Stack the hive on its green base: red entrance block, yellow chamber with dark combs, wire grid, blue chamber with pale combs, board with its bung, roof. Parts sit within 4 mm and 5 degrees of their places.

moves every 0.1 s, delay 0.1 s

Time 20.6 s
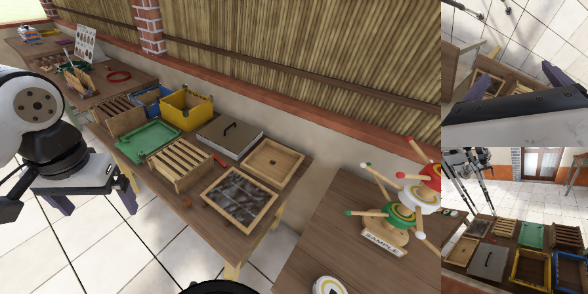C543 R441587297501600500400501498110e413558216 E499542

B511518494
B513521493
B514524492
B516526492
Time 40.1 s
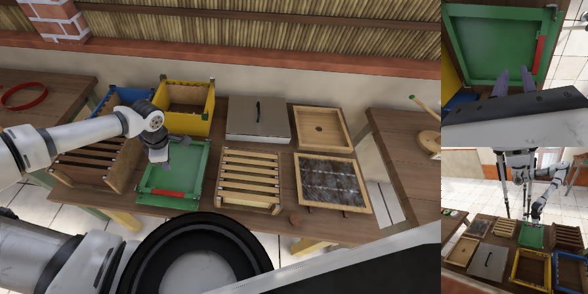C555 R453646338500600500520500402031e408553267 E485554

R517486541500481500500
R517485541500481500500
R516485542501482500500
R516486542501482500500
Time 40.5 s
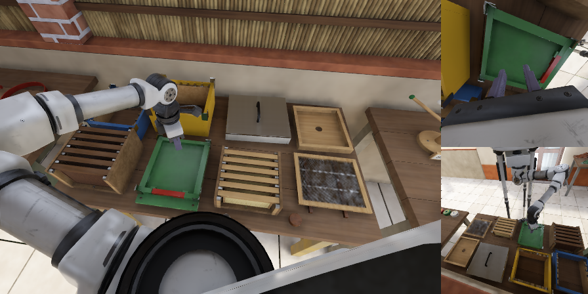C555 R461640355500600500546500411036e414552283 E485554

R516486542500481500500
R516487542500481500500
R516487542501481500500
R517488541501481500500
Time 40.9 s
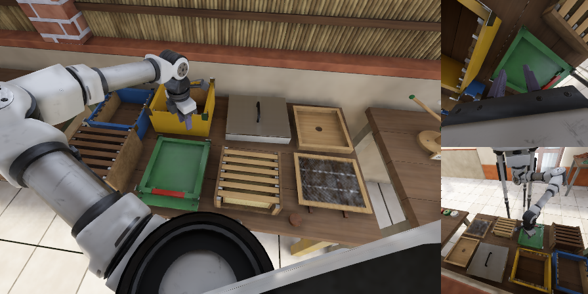C555 R466635370500600499566500425036e420552294 E485554

R517489541501481500500
R516490542500481500500
R516490542500482500500
R516490542501482500500
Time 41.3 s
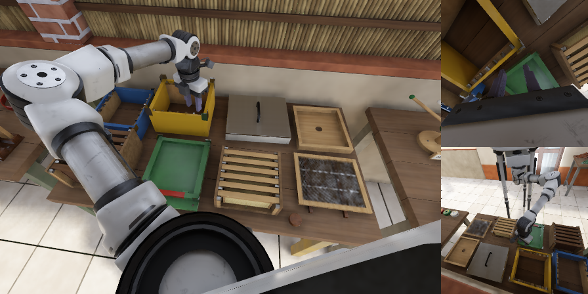C555 R473630388500600499584500446036e430553308 E485554

R516491541501481500500
R516491541500481500500
R516491541500481500500
R515495538501483500500
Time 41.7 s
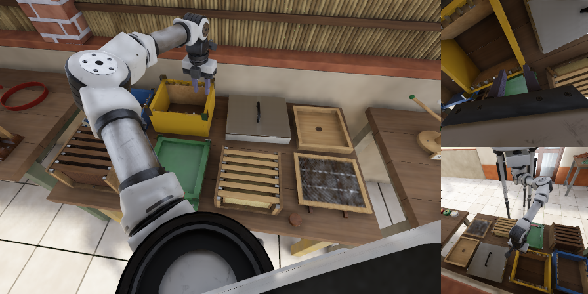C555 R481626407500600499596499473036e449557323 E485554

R512503531501486500500
R507509521501491501500
R504511510
R501507503
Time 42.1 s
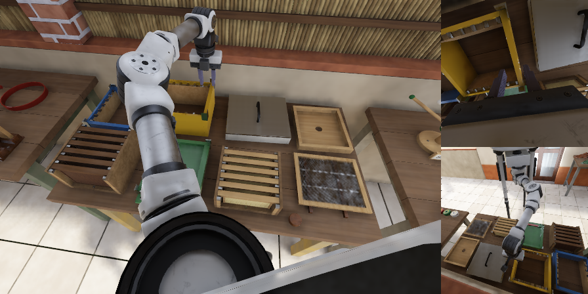C555 R485628416500600500599500487036e460562329 E485554

R500503500500500500500
hold
R500501500
hold
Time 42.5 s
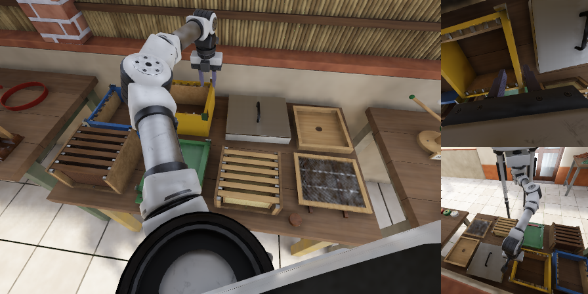C555 R485629416500600500599500488036e460562329 E485554

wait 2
R500507500
R500516500
R500529500
R500536500500499500500
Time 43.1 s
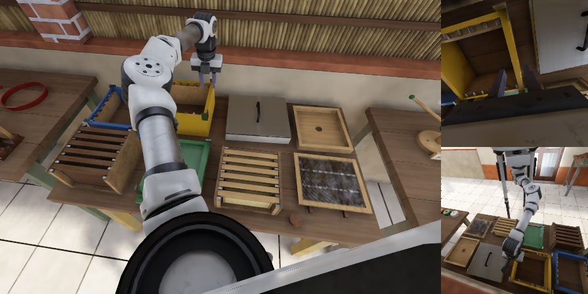C555 R485632416500600500599500487036e460564330 E485554

R500536500
R500529500
R500525500
R499524500
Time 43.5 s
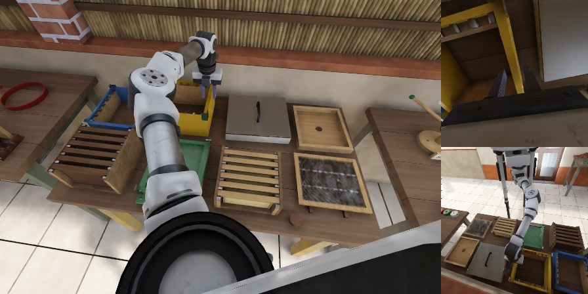C555 R485647416500600500599500488036e461572331 E485554

R500524500
R500522500
R500515500
R499508500
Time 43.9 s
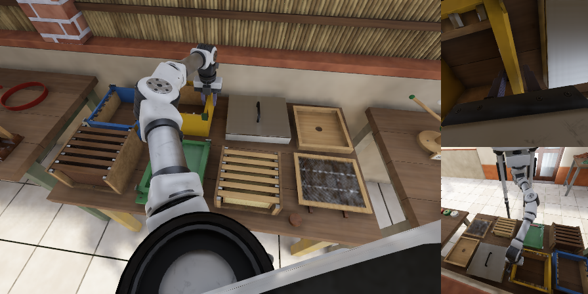C555 R485657416500600500599500488036e462577331 E485554

hold
hold
hold
R500500500500500500464
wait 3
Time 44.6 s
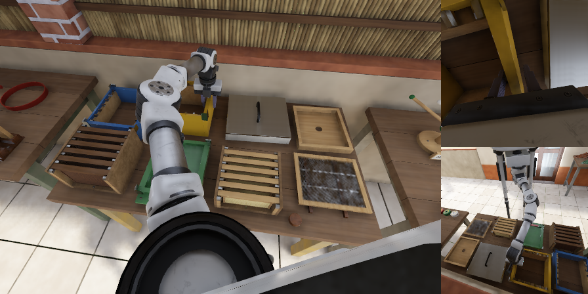C555 R485658416500600500599500488036e462578331 E485554

hold
hold
hold
hold
